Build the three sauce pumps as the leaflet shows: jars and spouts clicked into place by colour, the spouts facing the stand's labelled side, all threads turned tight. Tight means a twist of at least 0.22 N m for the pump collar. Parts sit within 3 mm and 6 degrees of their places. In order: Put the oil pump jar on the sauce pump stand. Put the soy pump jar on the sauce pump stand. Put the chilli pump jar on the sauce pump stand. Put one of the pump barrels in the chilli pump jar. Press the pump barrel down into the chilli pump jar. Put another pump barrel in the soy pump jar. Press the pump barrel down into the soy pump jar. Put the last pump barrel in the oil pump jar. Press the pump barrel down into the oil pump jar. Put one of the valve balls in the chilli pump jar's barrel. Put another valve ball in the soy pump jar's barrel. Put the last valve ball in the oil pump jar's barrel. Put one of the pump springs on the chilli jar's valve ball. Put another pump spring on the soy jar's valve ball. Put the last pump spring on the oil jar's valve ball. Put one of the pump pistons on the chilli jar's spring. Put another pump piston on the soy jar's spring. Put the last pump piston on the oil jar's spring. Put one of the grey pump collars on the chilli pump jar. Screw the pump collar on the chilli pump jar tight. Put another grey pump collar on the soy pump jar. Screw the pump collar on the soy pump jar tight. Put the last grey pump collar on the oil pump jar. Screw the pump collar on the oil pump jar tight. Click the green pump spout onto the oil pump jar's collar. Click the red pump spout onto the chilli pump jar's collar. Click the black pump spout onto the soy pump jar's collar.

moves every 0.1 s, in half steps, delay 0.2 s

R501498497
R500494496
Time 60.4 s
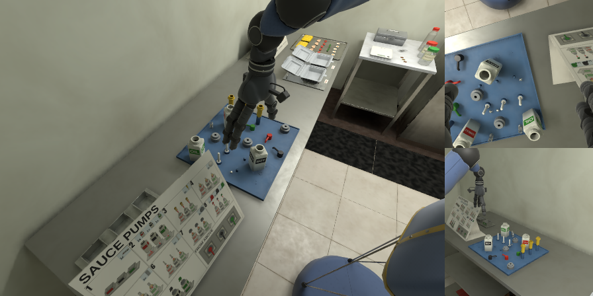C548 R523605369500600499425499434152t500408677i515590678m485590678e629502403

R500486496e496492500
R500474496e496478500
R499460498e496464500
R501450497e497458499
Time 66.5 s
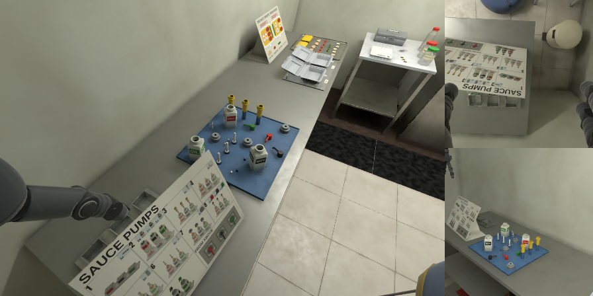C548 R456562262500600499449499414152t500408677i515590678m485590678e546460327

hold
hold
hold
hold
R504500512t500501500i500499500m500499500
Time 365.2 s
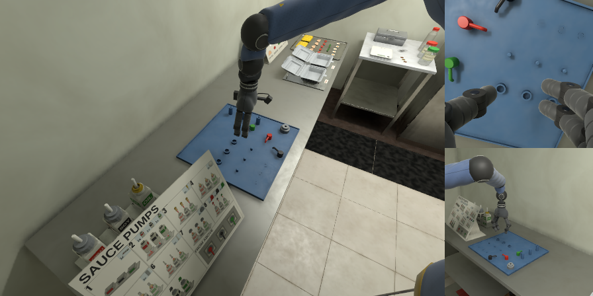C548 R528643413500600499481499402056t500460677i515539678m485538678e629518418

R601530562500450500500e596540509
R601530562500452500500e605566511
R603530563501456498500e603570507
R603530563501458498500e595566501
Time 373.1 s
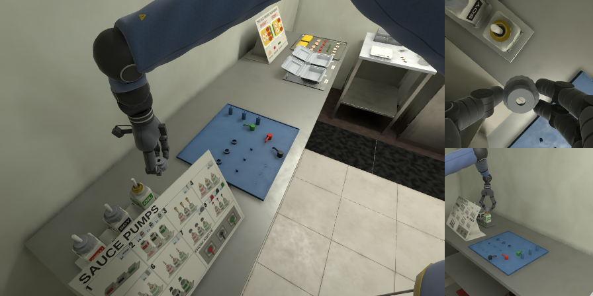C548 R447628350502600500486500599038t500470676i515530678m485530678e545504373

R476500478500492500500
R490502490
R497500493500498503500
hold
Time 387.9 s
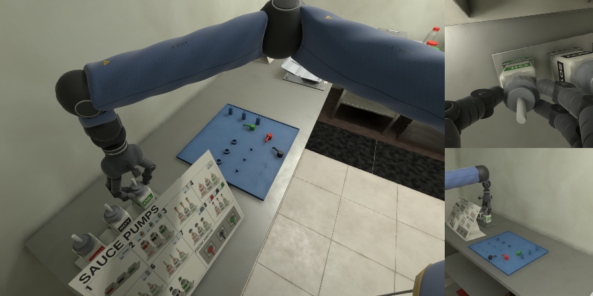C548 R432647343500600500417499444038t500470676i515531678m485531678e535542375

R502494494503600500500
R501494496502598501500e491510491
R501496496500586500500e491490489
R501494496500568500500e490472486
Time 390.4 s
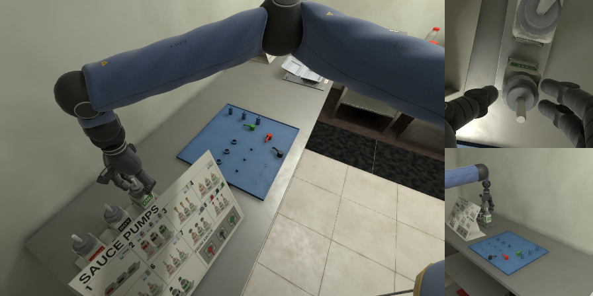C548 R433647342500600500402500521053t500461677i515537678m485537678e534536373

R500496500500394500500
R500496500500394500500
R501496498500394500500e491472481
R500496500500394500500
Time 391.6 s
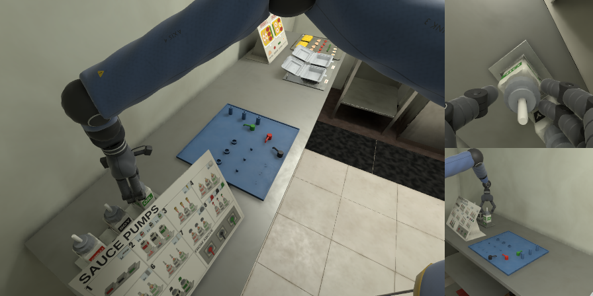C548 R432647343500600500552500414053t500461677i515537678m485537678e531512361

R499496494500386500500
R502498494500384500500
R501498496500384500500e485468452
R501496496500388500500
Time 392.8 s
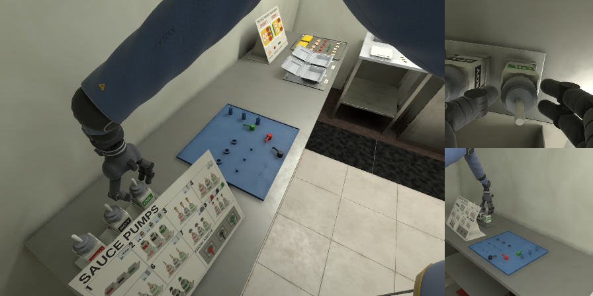C548 R432647342500600500533500595053t500461677i515537678m485537678e528498346

hold
hold
Rt500506500i500494500m500494500
R501498496
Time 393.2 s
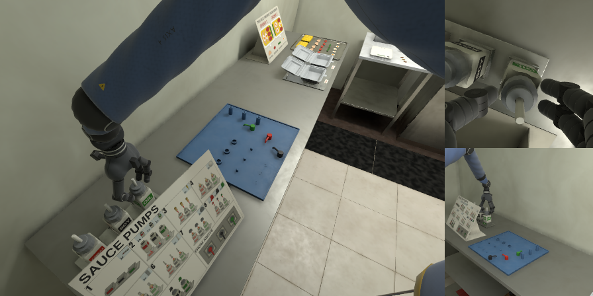C548 R432647342500600500523500597053t500461677i515537678m485537678e529498346

Rt500506500i500494500m500494500
Rt500506500i500494500m500494500
Rt500501500i500494500m500494500
Rt500503499i500498499m500498499
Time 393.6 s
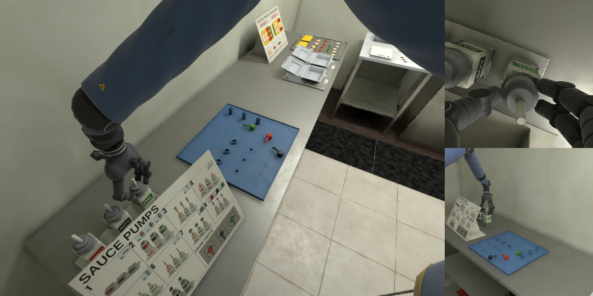C548 R432647342500600500523500597040t500468677i515531679m485531679e528498346

Rt500508497i500495498m500495498
Rt500513496i500493497m500493497
R500496497500512500500t500514496i500491497m500491497e497524515
R500496497500536500500i500491498m500491498e502550546
R500496500500564500500t500512497e506566561
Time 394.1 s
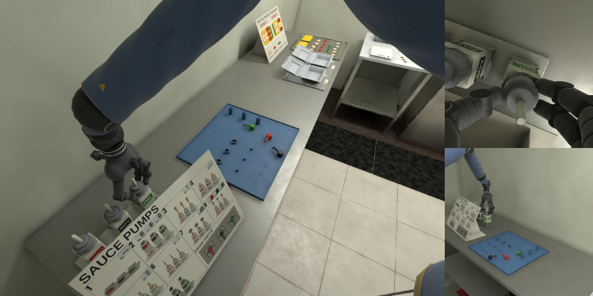C548 R432647342500600500526500597038t500469676i515530678m485530678e529499347

R500496500500592500500
R498496499502608501500
R498496499503614500500
R500496500503612500500
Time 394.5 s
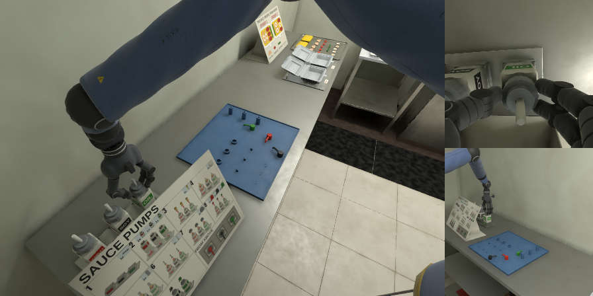C548 R431647342500600499576501565038t500469677i515530678m485530678e531510359

R500496500500612500500
R500496500500612500500
R502496501502612501500
R502496501502608501500e496534509
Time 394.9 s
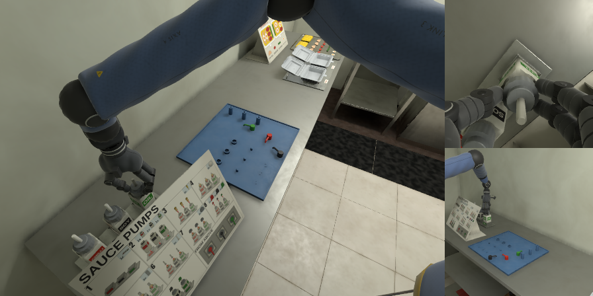C548 R431647342500600499600500490038t500469677i515530678m485530678e532520365

R502496501502600501500
R503494500500590500500
R503496500500590500500e495532507
R503496500503598500500
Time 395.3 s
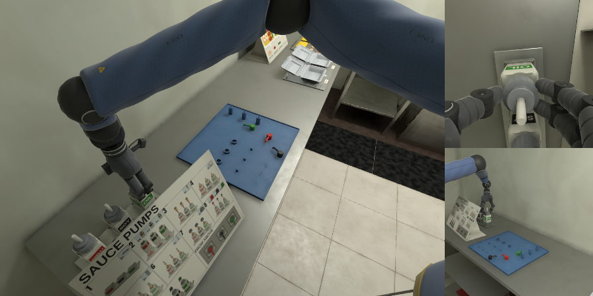C548 R431647343499600500568500426038t500469677i515530678m485530678e533526369

R503494500503602500500
R504496498502604501500
R504494498502606501500
R504494498502604501500e496532502
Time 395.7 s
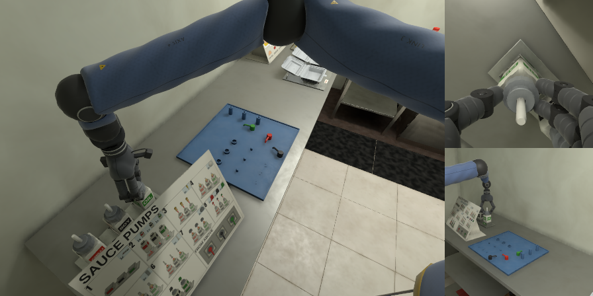C548 R432647343500600500502500400038t500470677i515531678m485531678e534533372

R504496498500602500500
R503494495500602500500
R503494495500602500500
R503494495503600500500e494530498
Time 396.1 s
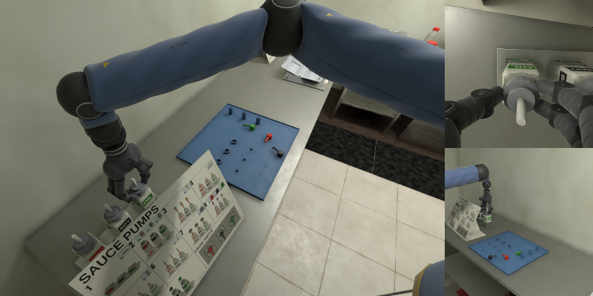C548 R432647343500600500433500426038t500470677i515531678m485531678e534540374

R503494495503600500500
R502494494500600500500e492524494
R501494496500600500500
R501494496500598500500e491512491
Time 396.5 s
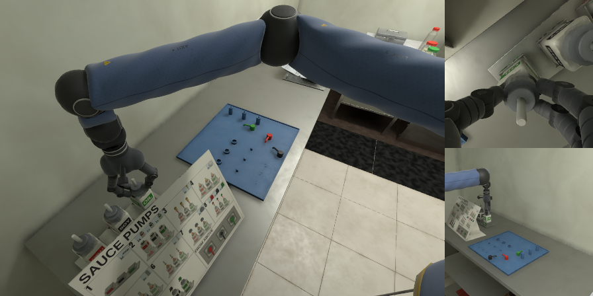C548 R433648342500600500401500489038t500470677i515531678m485531678e534545375

R501494496502584501500e491490489
R501494496502566501500e490470486
R501494496500540500500
R501494498500516500500
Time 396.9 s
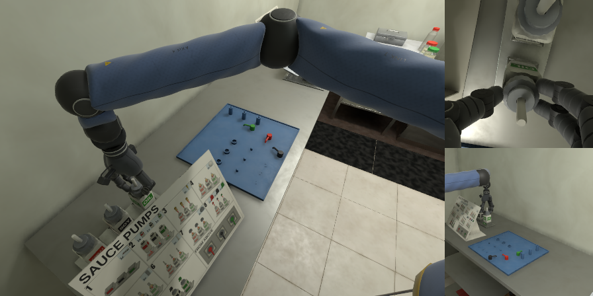C548 R433648342500600500412500547038t500470677i515531678m485530678e534544374

R501494498500504500500
hold
Rt500510497
Rt500504499i500496499m500496499e495492494
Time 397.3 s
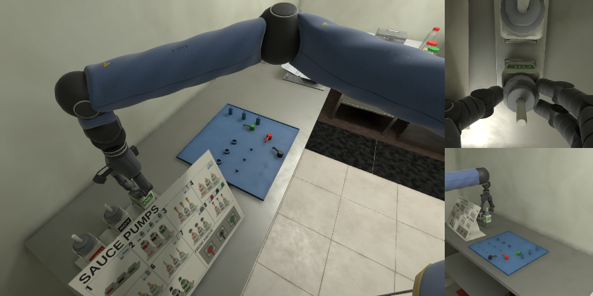C548 R432648342500600500416500554038t500470677i515531678m485530678e534543374

Rt500499500i500501500m500501500e493484490
Rt500498500i500502500m500502500
Rt500498500i500503500m500503500
Rt500497500i500504500m500504500
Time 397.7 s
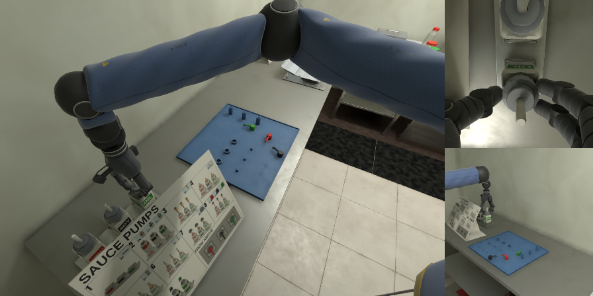C548 R432647342500600500416500554042t500467677i515532679m485532678e534540373

Rt500494500i500506500m500505500
Ri500503500
hold
Rt500499500
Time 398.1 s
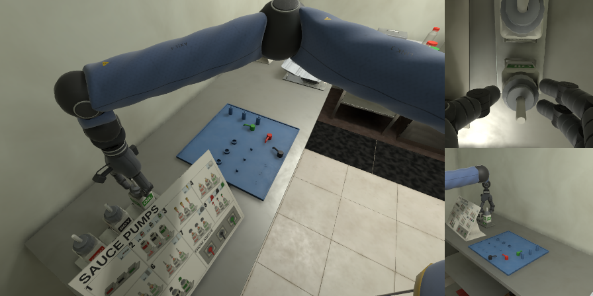C548 R432647342500600500416500554052t500462677i515537679m485536679e534540373

hold
R502498497500482500500e495496494
R501498498500458500500
R501496498500430500500
R501496498500412500500
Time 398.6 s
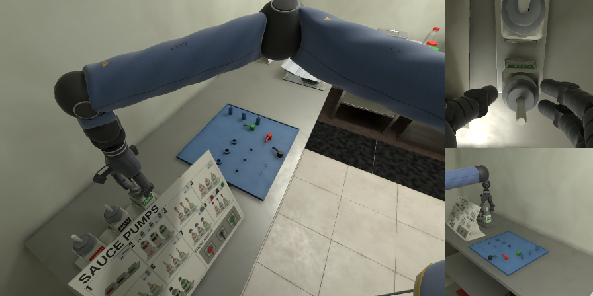C548 R433647342500600500411500546053t500461677i515537679m485537679e534538373

R501496498500400500500e493472485
R501496498500396500500
R500496500500394500500
R500496500500394500500e491468481
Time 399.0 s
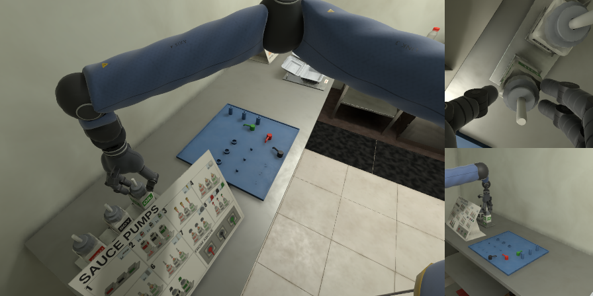C548 R433647342500600500401500484053t500461677i515537679m485537679e534533372

R500498500500394497500
R500496500500394500500
R498498499500392500500
R500496497500392500500e490468476
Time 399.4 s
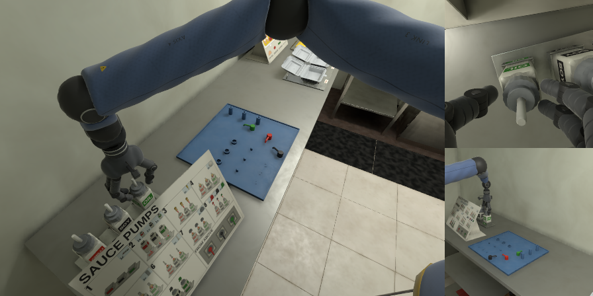C548 R432647343501600500440501420053t500461677i515537679m485537679e533525369

R498498496500394500500
R498496499500392500500e489464470
R500498497500390500500
R498494496500388500500
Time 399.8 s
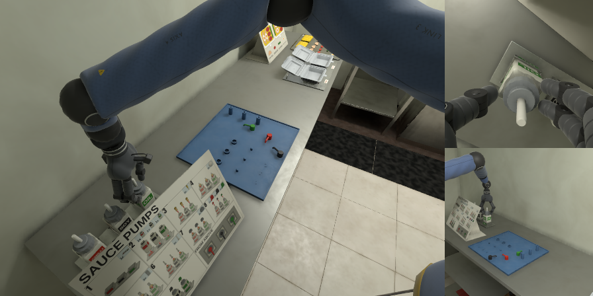C548 R432647343500600500513500401054t500461677i515537679m485537679e532517364

R500496497500388500500e488464462
R501498496498388499500
R501496496500388500500
R501496496500388500500e487468459
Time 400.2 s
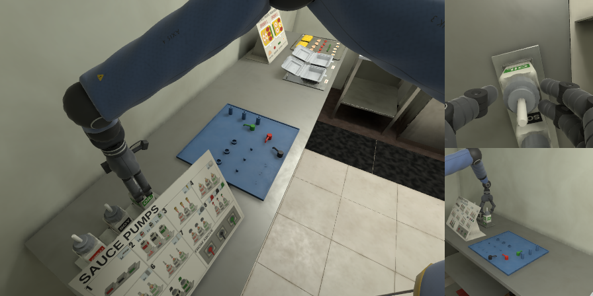C548 R431647343500600500581500442054t500461677i515537679m485537679e530508356

R501496496500390500500
R502498494500396500500
R502498497500400500500e490488473
R502496497498402499500e494500488
